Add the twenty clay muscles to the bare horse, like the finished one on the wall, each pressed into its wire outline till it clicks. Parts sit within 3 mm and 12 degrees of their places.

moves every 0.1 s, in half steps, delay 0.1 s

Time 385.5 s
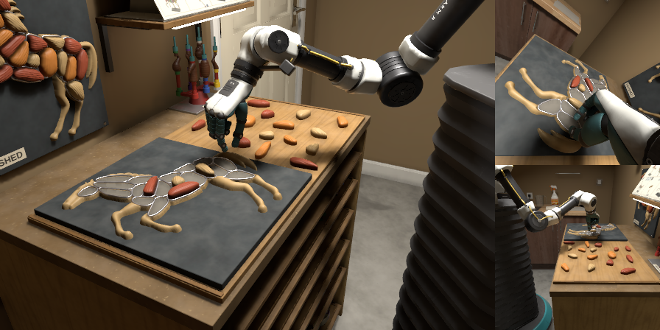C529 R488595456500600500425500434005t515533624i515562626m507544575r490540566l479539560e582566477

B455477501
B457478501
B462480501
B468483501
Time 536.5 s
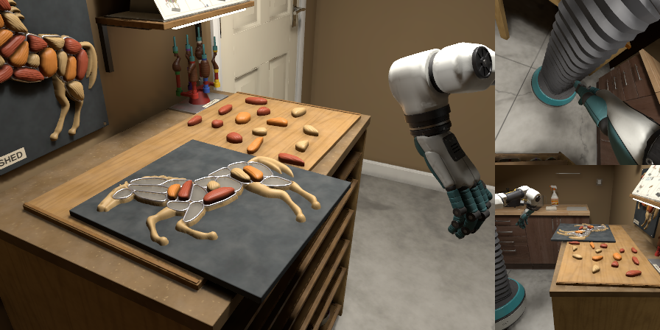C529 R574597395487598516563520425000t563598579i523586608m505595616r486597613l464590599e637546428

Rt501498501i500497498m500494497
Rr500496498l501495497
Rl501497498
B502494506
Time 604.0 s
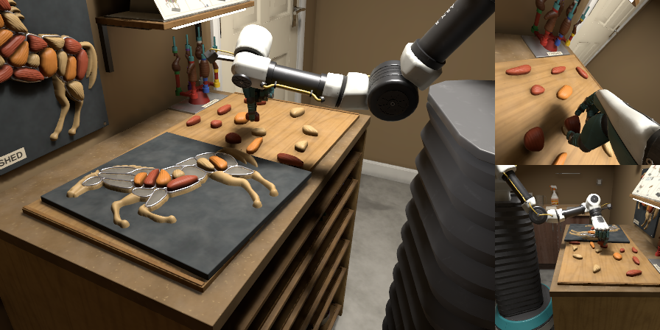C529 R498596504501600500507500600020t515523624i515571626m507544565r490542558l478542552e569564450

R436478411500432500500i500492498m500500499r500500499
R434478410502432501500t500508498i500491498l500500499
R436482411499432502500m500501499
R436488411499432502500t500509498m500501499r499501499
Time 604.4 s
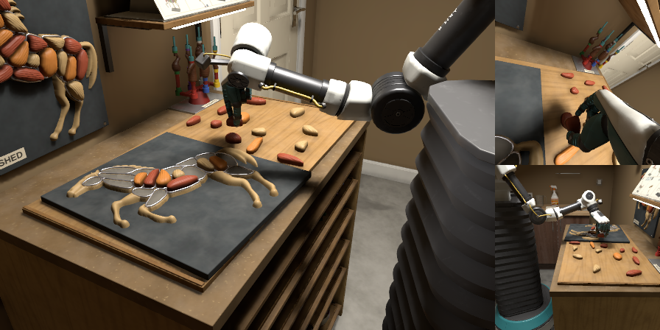C529 R485593487500600500463500593020t515522624i515571625m507544564r490542557l478542552e567567439

R436494411500432500500t501510498i502491498
R434498410500430500500t501511498i502490498m500500499
R436500411500430500500t501512498i502489498
R437500413499432502500
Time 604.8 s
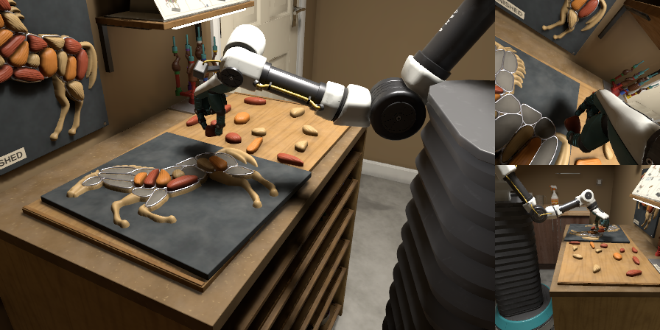C529 R473593471501600500426501568020t515522624i515570625m507545563r489543556l478542551e564566430

R437502413499434502500r500500499
R441502419499438502500
R447502426499444502500
R457502438500452500500
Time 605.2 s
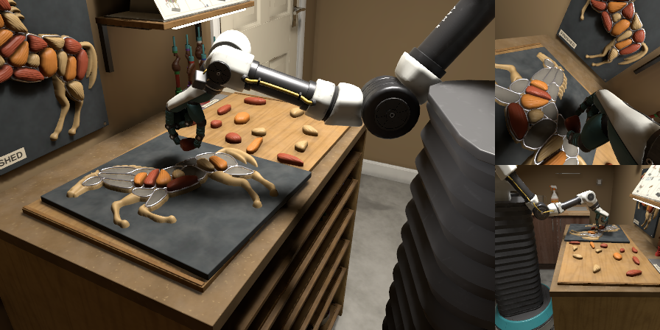C529 R461594455500600500405500531020t515523624i515571625m507545563r490543556l478542551e559563425

R467504451500462500500
R477502465499474502500
R487506478499484502500
R494506487
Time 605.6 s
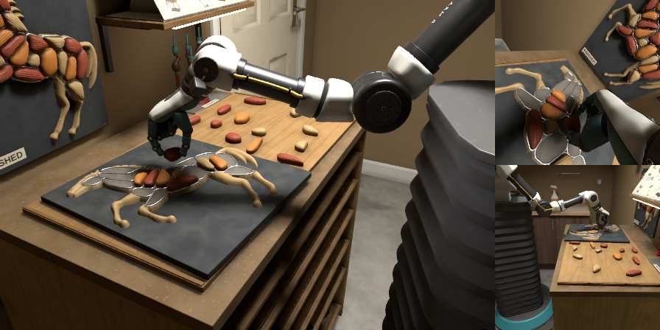C529 R455595446500600500400500509020t515523624i515571625m507545563r490543556l478542551e554560423

R500504496
R501502498
R503500499500500500500
hold
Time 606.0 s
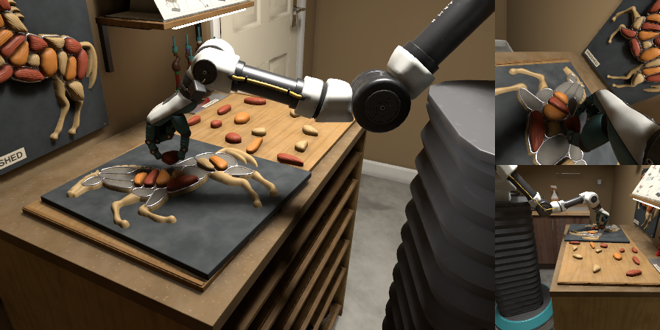C529 R454596446500600500400500507020t515523624i515571625m507545563r490543556l478542551e553560423

hold
hold
R501506498500498500500
R500516500500496500500
R502522501
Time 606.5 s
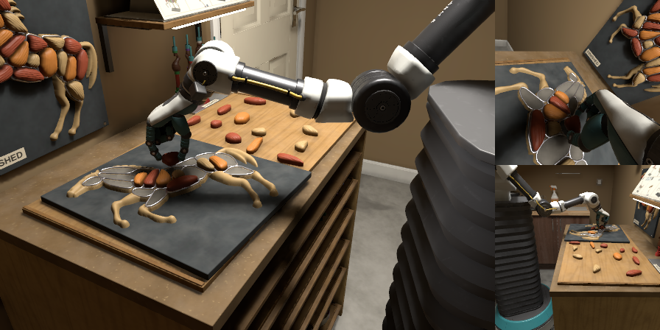C529 R454597446500600500400500506020t515523624i515571625m507545563r490543556l478542551e553560423

R503522499
R503518499
R501512496
R501504498
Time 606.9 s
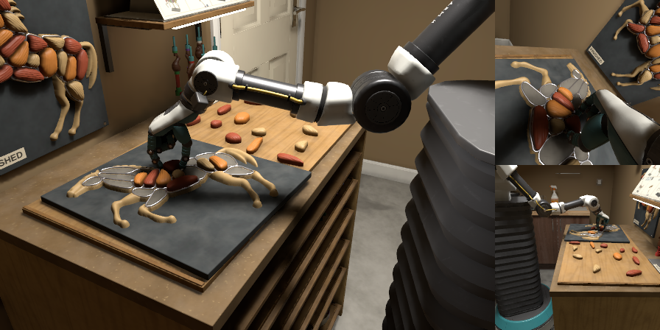C529 R454602446500600500400500505020t516524624i515571625m507545563r490543556l478542551e554560424

hold
hold
R503498499t500505499i500494499
R501496498t500499500i500499500
Rt500498500i500502500
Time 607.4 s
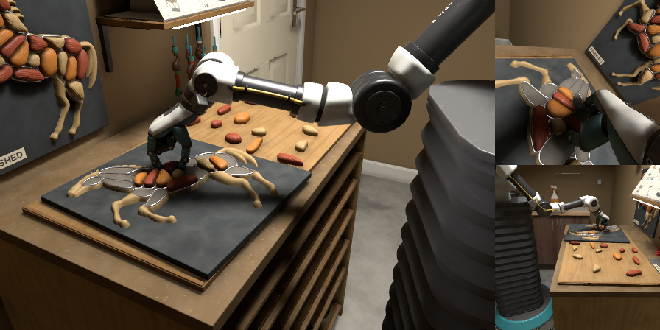C529 R454602446500600500400500505020t516523624i515571625m507545563r490543556l478542551e554560424

Rt500496500i500504500
Rt500494500i500505500m500499503r500499502l500500501
R503494499m500499507r501497503l500500503
R503490497t500497500m500498507r500498506l500499504
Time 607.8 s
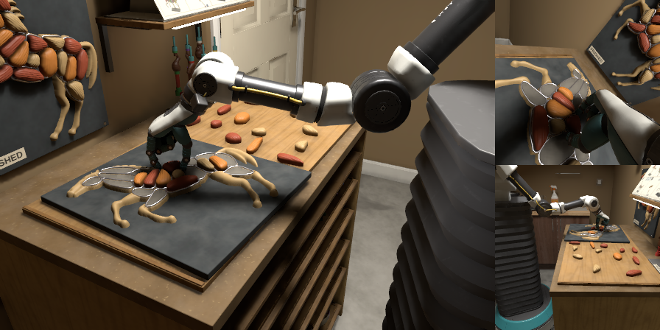C529 R454603446500600500400500505026t515519624i515575626m507545563r490542556l478542551e554560424

R503484497m500500506r500499504l501498506
R501478496m500500505
R501472498r500500502l500500502
R501472498r500500502l500500502
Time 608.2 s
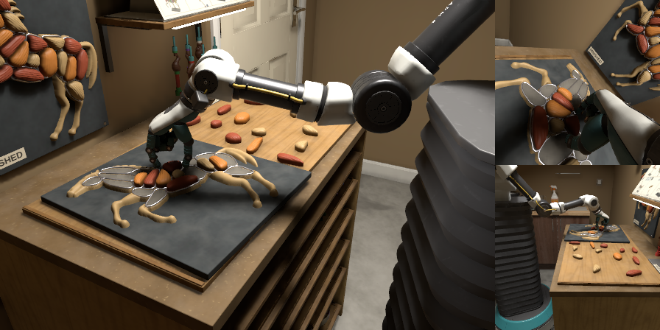C529 R454601446500600500400500505029t515516624i515577626m507543572r490540562l478540557e554560424

R501478498r500500502
Rr500500502
Rr500500502l501499501
Rr500500502
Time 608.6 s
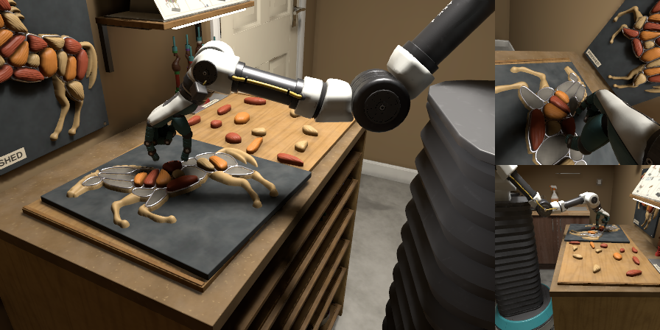C529 R454597446500600500400500505029t515516624i515577626m507543574r490540564l478540559e553560424

hold
hold
R490496498
R477496500
R466496500
